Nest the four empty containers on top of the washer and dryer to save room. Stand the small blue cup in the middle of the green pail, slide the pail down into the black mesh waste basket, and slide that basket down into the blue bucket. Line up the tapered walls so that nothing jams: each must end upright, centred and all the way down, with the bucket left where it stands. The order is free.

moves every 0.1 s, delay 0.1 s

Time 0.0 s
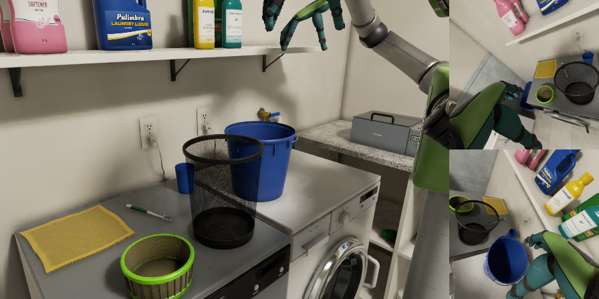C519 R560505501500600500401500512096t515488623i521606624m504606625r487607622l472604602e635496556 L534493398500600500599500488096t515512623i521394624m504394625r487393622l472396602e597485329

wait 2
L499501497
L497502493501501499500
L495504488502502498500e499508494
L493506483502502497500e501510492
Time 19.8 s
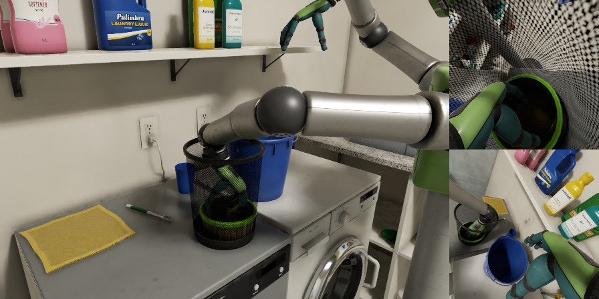C519 R560505501500600500401500512096t515488623i521606624m504606625r487607622l472604602e635496556 L501617451470595492405471515062t515504624i521426625m504429625r489456612l480461594e527531395

L501497500500498500500
L501496499500496500500
L500503500500495500500
L499511501500495501500e500503504
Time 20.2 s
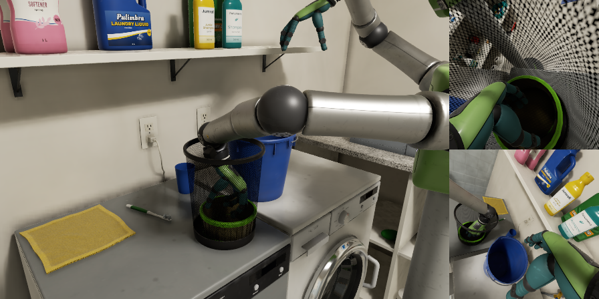C519 R560505501500600500401500512096t515488623i521606624m504606625r487607622l472604602e635496556 L502616451470595491405471511062t515504624i521426625m504429625r489456612l480461594e527530395

L498512501500496501500
L496507501500498502500
L494505501500499503500
L493503501500500503500
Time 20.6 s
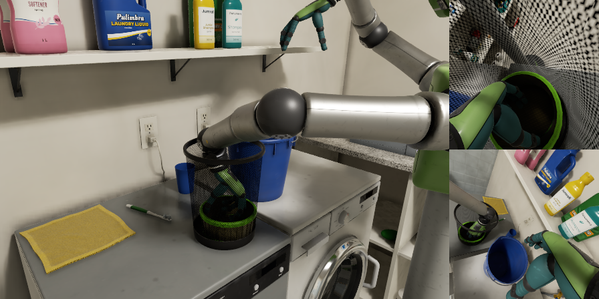C519 R560505501500600500401500512096t515488623i521606624m504606625r487607622l472604602e635496556 L500620452469594490405469507062t515504624i521426625m504429625r489456612l480461594e527532396

L493502500501500503500t500500501
L494502500501500503500t499500501
hold
hold
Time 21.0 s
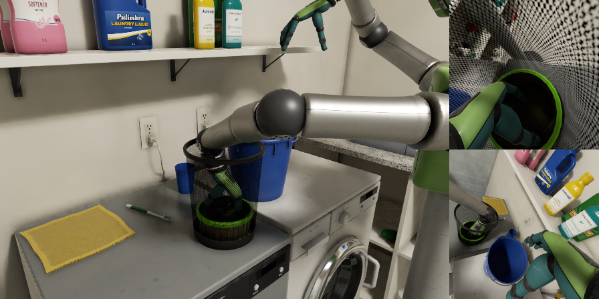C519 R560505501500600500401500512096t515488623i521606624m504606625r487607622l472604602e635496556 L497621452465593491407465506061t515504625i521426625m504429625r489456612l480461594e527532396

hold
R507499505 L502491499500500499500t500497499i500498500m500495500r499467509l492460515
R515498512 L505481500500500497500t500491499
R526497520 L509469500500500496500t500490500e502485495
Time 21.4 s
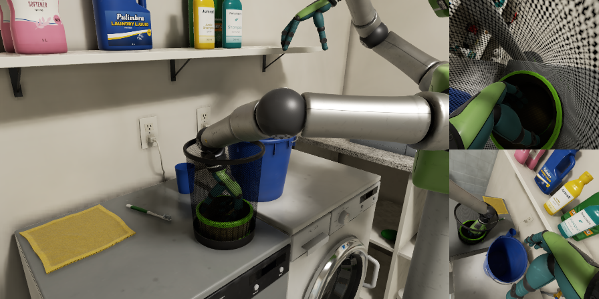C519 R562505502500600500401500512096t515488623i521606624m504606625r487607622l472604602e636496557 L498619452466593490406466506061t515502625i521425625m504426625r488440619l476442606e527531396

R534497525 L509461500499500496500t500489500r500491501e502480494
R539496528 L506455500499500497500t500487500l500498500e503479493
R540496531 L503450500t501492500i500503500m500501500e504478493
R540496531 L501448500t501482498i500509499m500505499e505477493
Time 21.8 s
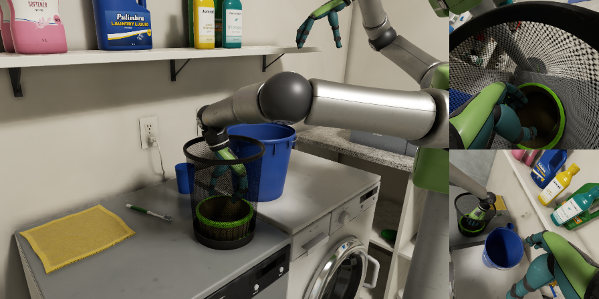C519 R577503513500600500401500512096t515488623i521606624m504606625r487607622l472604602e648499564 L501601452470595490405471507048t515487625i521424625m504424625r488423622l472421609e528524393

R541496530 L500448500t500498500i500500499m500501500e505478495
R540496530 L500448500t499500500i500497500m500499500e506478497
R540496530 L500448500t500505501e506479498
R538496529 L500448500500500500500m500498500e506479500
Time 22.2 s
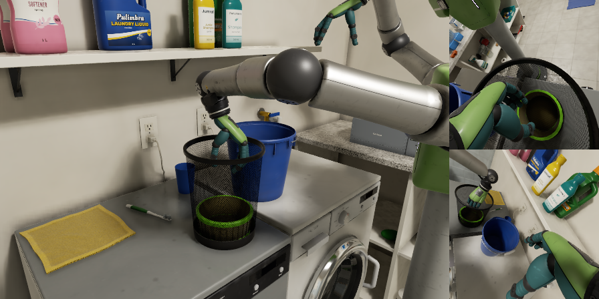C519 R594501526500600500401500512096t515488623i521606624m504606625r487607622l472604602e665504571 L501578452470595490405471507041t515482624i521425625m504425625r488423622l472421609e530514390

R536496527 L501448500i500499500e507479501
R527497520 L503448500499501501500e507479502
R517498513 L508451498498502502500e508479500
R508499506 L519465494496506506500e510480491
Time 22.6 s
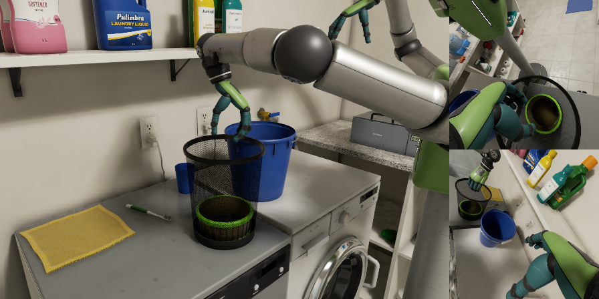C519 R608500536500600500401500512096t515488623i521606624m504606625r487607622l472604602e679509574 L502556452469594490405470508044t515483625i521424625m504424625r488423622l472421609e533505390

L530480491495510510500e511482484
L536490490494512512500e510485481
L537498490495511511500e509489482
L533515491496510510500e505496484
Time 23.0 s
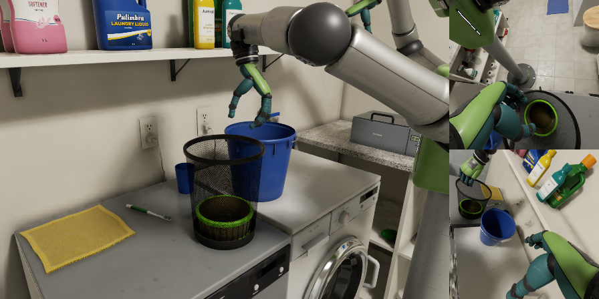C519 R609500537500600500401500512096t515488623i521606624m504606625r487607622l472604602e681510574 L516547447452587489414456526044t515483625i521424625m504424625r488423622l472421609e538496382

L528529492497508509500e501503488
L518528495498505505500e499505494
L509521498499503502500
L503511499
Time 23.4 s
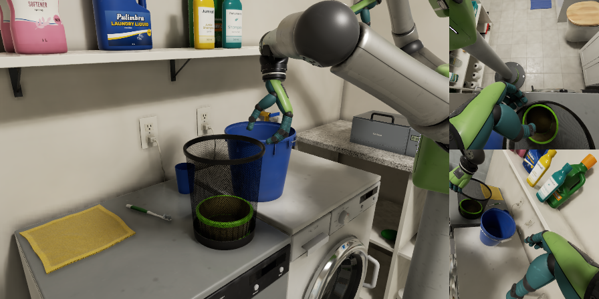C519 R609500537500600500401500512096t515488623i521606624m504606625r487607622l472604602e681510574 L524557445443582491421449535044t515483625i521424625m504424625r488423622l472421609e538497379

hold
L500501500
hold
hold
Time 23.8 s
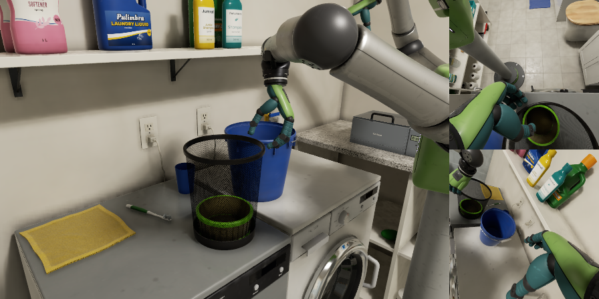C519 R609500537500600500401500512096t515488623i521606624m504606625r487607622l472604602e681510574 L525559444443582492422449535044t515483625i521424625m504424625r488423622l472421609e538498379

hold
L500508502t500494499i500505500m500505500r500505500l500505500
L500517503
L500524502t500495500r500505500l500505500
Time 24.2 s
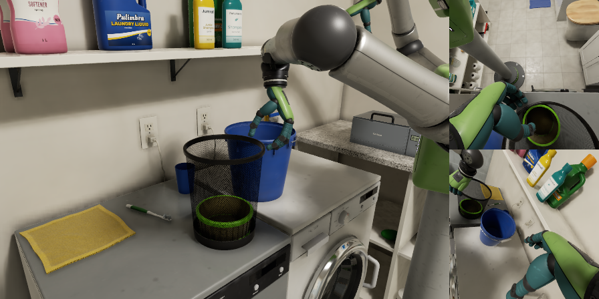C519 R609500537500600500401500512096t515488623i521606624m504606625r487607622l472604602e681510574 L525562445443582492422449535036t515479624i521428625m504427625r488427622l472425609e537499380

L500527501t500497500m500501500
L500525500t501484497i500508499m500504499e496507503
L500519500t500499500i500501500m500501500
L500510500t501489497i500506499m500504499
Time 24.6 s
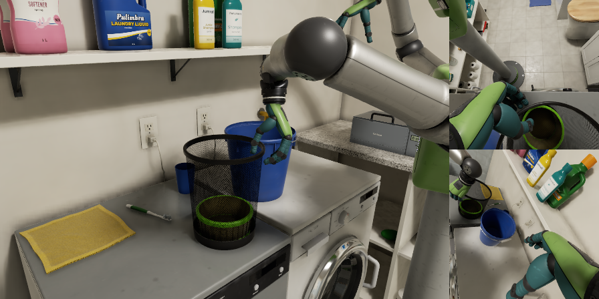C519 R609500537500600500401500512096t515488623i521606624m504606625r487607622l472604602e681510574 L525572445443582492422449535023t516470623i521432625m504430625r488429622l472427609e535502381

Lt499508502i500497501m500499501
Lt499506501
hold
Lt500498500i500503500m500503500r500503500l500503500
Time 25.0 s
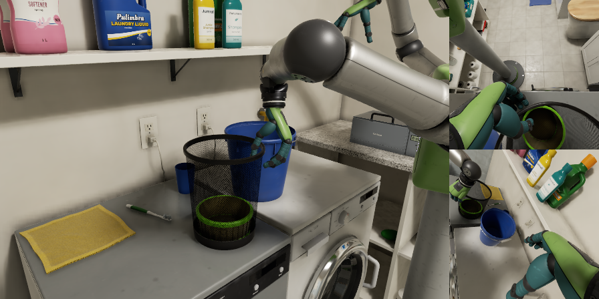C519 R609500537500600500401500512096t515488623i521606624m504606625r487607622l472604602e681510574 L525574445443582492422449535029t515475624i521431626m504430625r488429622l472427609e535503381

Lt500495500i500506500m500505500r500505500l500505500
Li500506500m500505500r500505500l500505500
Lt500496500i500506500m500505500r500505500l500505500
Lt500497500i500506500m500505500r500505500l500505500
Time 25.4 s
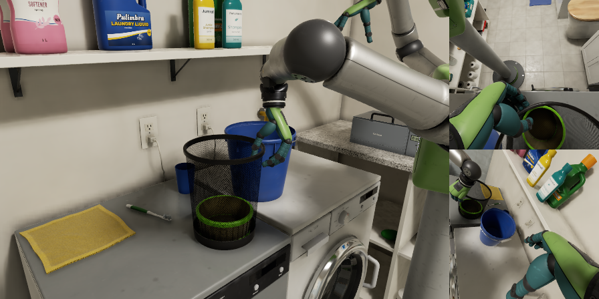C519 R609500537500600500401500512096t515488623i521606624m504606625r487607622l472604602e681510574 L525573445443582492422449535020t515471624i521436626m504435625r488434622l472432609e535503381

Lt500497500i500506500m500505500r500505500l500505500
Lt500497500i500501500m500505500r500505500l500505500
Lt500496500m500505500r500505500l500505500
Lt500496500i500500499m500506500r500505500l501505500
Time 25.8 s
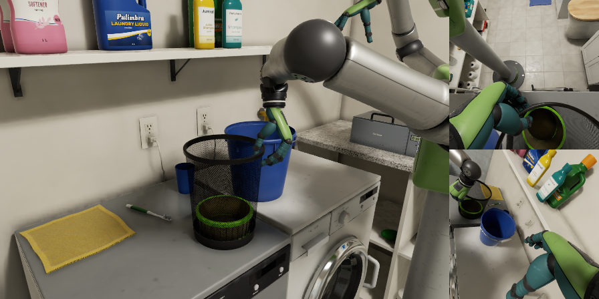C519 R609500537500600500401500512096t515488623i521606624m504606625r487607622l472604602e681510574 L525573445443582492422449535012t515467624i521440626m504440626r488440622l472438609e535503381

Lt500496500m500500499r500505500l501505500
Lt500496500r500505500l500505500
Lt500496500r500505500l500505500
Lt499500500m500501500r500501499l500501500
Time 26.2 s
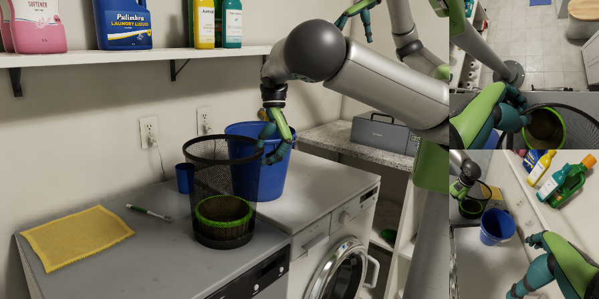C519 R609500537500600500401500512096t515488623i521606624m504606625r487607622l472604602e681510574 L525573445443582492422449535007t515463625i521440625m504441625r487446622l472446609e535503381

Lt501485494i499508497m500505498r500501499l500499500
Lt504470485i499516494m500509497l500498500
Lt506461477i499520491m501511495r501506497
Lt505464479r501507497
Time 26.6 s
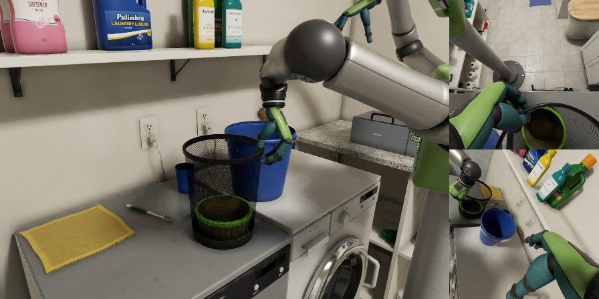C519 R609500537500600500401500512096t515488623i521606624m504606625r487607622l472604602e681510574 L525573445443582492421449535001t515459623i521444624m504443625r487445622l472445609e535503381

Lt505466480m501512494
hold
hold
L500494500
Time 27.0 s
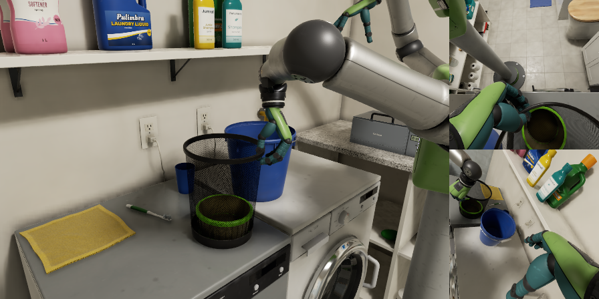C519 R609500537500600500401500512096t515488623i521606624m504606625r487607622l472604602e681510574 L525574445444583492421450535000t516458623i523444624m505443625r487446622l472444609e535503381

L500487500
L500478500
L501469501
L501464501e508485497
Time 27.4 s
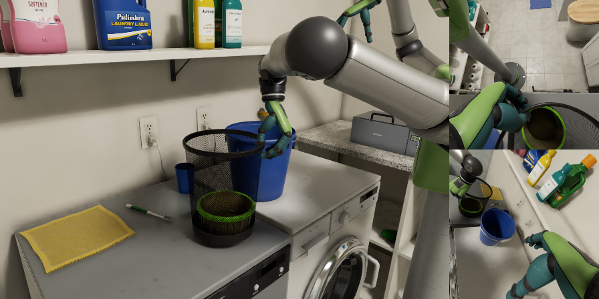C519 R609500537500600500401500512096t515488623i521606624m504606625r487607622l472604602e681510574 L525568445445583491421451535000t516458623i523444624m505442625r487445622l472444609e535502381

L501464500e509484497
L501463500e508485498
L501464500e508486498
L500463500e508486499
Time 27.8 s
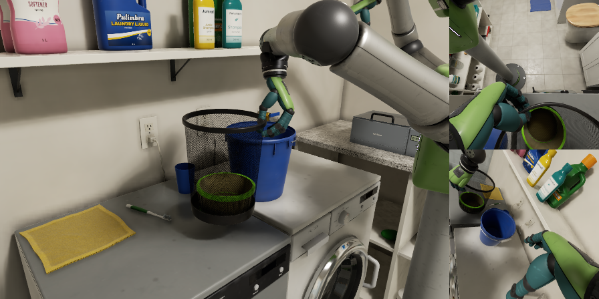C519 R609500537500600500401500512096t515488623i521606624m504606625r487607622l472604602e681510574 L525552445445583491421450535000t516458623i523444624m505442625r487445622l472444609e538497380

L501464500e508486500
L501463500t504467481r501508496e508486500
L501464500e512481501
L501464500e515477502
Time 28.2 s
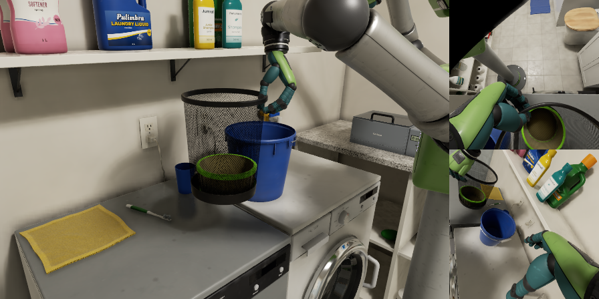C519 R609500537500600500401500512096t515488623i521606624m504606625r487607622l472604602e681510574 L525537445445583491421451535000t516458623i523444624m505442625r487445622l472444609e542491380

L501463500501501503500e515479501
L503464500501505504500e518478499
L505465500502510504500e518479497
L507467499502514505500e515486493
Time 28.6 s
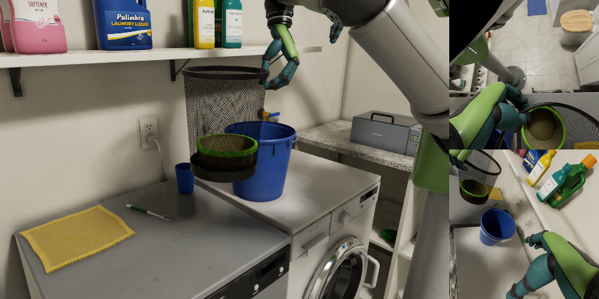C519 R609500537500600500401500512096t515488623i521606624m504606625r487607622l472604602e681510574 L525522445443582495423449539000t516458623i523444624m505442625r487445621l472444609e548482381

L508470499503516506500e511492491
L509470499503517506500m500513493e509494489
L510471500503517505500e509495490
L513477508504516505500e508494496
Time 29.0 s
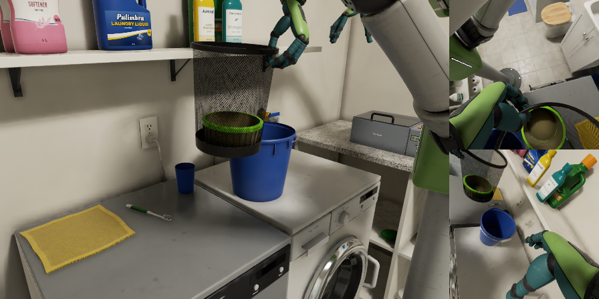C519 R609500537500600500401500512096t515488623i521606624m504606625r487607622l472604602e681510574 L529509446440579512437444554000t516459623i523444624m504442625r487445621l472444609e553478378

L516485519504514506500e507492504
L520494529504512506500e506491513
L523500535504510506500e505491518
L523503537504509506500e505491522
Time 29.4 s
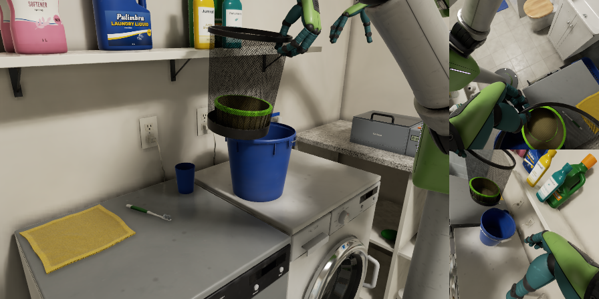C519 R609500537500600500401500512096t515488623i521606624m504606625r487607622l472604602e681510574 L536505455440575527452439563000t516459623i523444624m504442624r487446621l472444609e555474380

L521503536504508505500e505491523
L520503537504507504500e506491526
L519503538503506504500t503467481e506492528
L518503537503505504500e507493529
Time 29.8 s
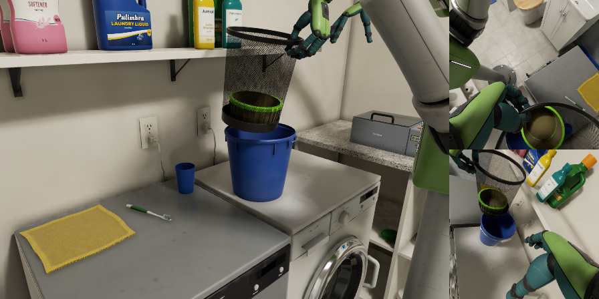C519 R609500537500600500401500512096t515488623i521606624m504606625r487607622l472604602e681510574 L545507472440572535462436566001t516459623i523444624m504442624r487446621l472444609e557471392

L517503534503505504500e507494526
L514502528503504503500e506496522
L511501523503503502500e505497517
L508500517503502502500e505498512
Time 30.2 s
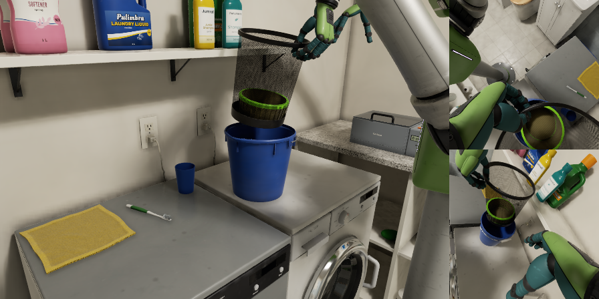C519 R609500537500600500401500512096t515488623i521606624m504606625r487607622l472604602e681510574 L552508486441570540468434568001t516459623i523444624m504442624r487446621l472444609e560468404

L506500510503502503500e504498506
L503499504e502499501
L501499501e501499498
L500498500503500502500t503468482i497519491m501514493e501499497
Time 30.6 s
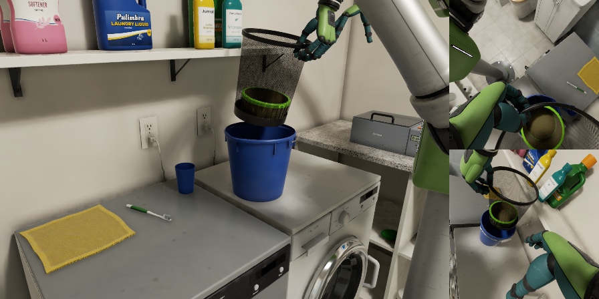C519 R609500537500600500401500512096t515488623i521606624m504606625r487607622l472604602e681510574 L554509490441569542470433568001t516459623i523444624m504442624r487446621l472444609e561468409

Le501499497
L501498499503500502500
hold
hold
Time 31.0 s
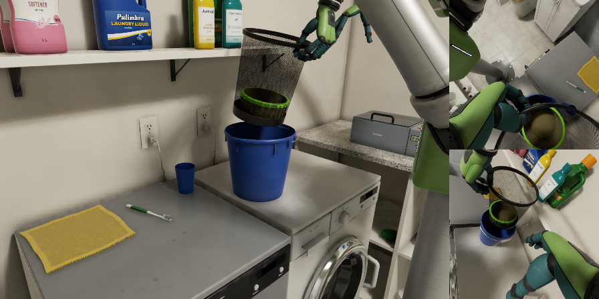C519 R609500537500600500401500512096t515488623i521606624m504606625r487607622l472604602e681510574 L554509490440568542471432568001t516459623i524445624m505442625r487445621l472444609e561468409

L500500498503500499500
L500505497503501497500
L500516498e493505497
L500527501e493506500
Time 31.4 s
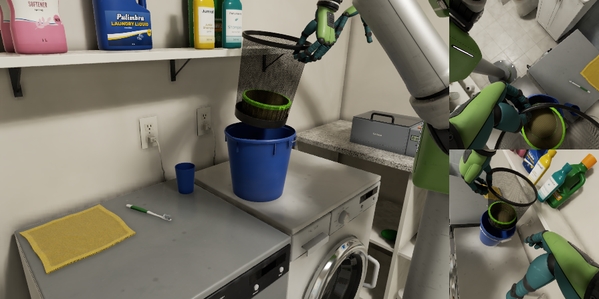C519 R609500537500600500401500512096t515488623i521606624m504606625r487607622l472604602e681510574 L554511489443570543469433567001t516459623i524445624m505442624r487445621l472444609e560469408

L499531502e493506502
L497530502e493507503
L497527502502500501500i496519490r502509496e493507504
L497524504501500500500e494507507
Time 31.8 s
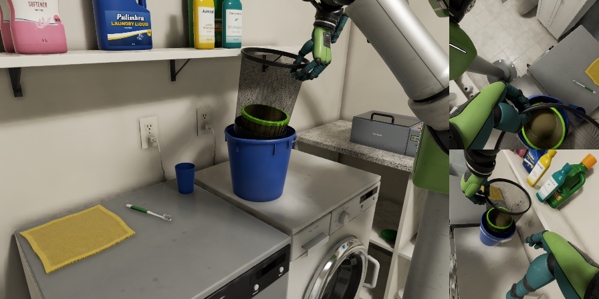C519 R609500537500600500401500512096t515488623i521606624m504606625r487607622l472604602e681510574 L553525490443570543469433568001t516459623i524445624m505442625r487445621l472444609e556472408

L492520509498500498500i497518491e494508515
L487518515496500496500i502515494r501507497e494511523
L484519518494500495500i500516493e494514528
L485520517493500495500i495517491e495515529
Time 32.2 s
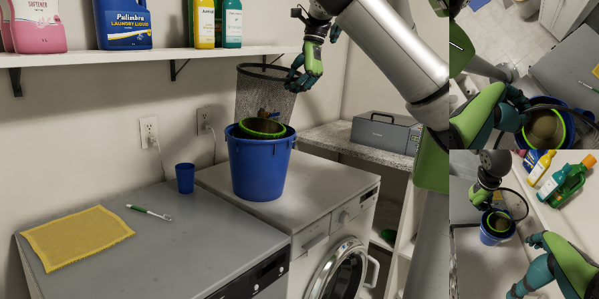C519 R609500537500600500401500512096t515488623i521606624m504606625r487607622l472604602e681510574 L549534495448577538465440572000t516460623i523446623m505443624r488445621l472444609e553476415

L490521512496500497500i498516492e496513521
L496523506e495510511
L499527501502500501500i501514494e494510505
L500532499i503512495e493511504
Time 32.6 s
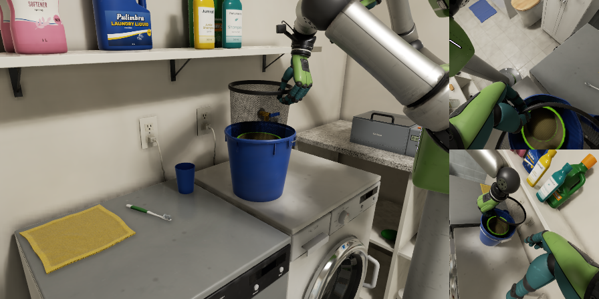C519 R609500537500600500401500512096t515488623i521606624m504606625r487607622l472604602e681510574 L545545499452582531462448576000t515460623i517446623m505444624r488447621l472444609e551483424

L500535500e493511504
L500532500i501515494e494511505
L501525500e495509504
L500519499e496507503
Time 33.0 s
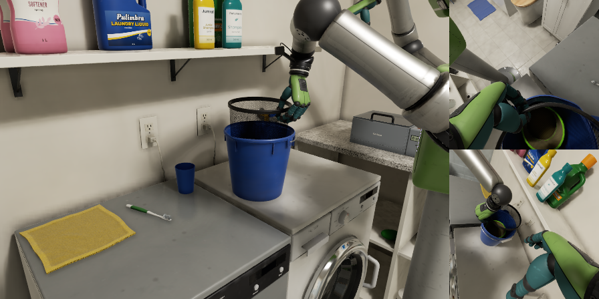C519 R609500537500600500401500512096t515488623i521606624m504606625r487607622l472604602e681510574 L545561499452582531462448577000t515460623i522446624m505443624r488446621l472444609e547489427

L500515499i497516492e498505503
L500514500e498505503
L501513500e498505503
L501510500i503513495e499504502
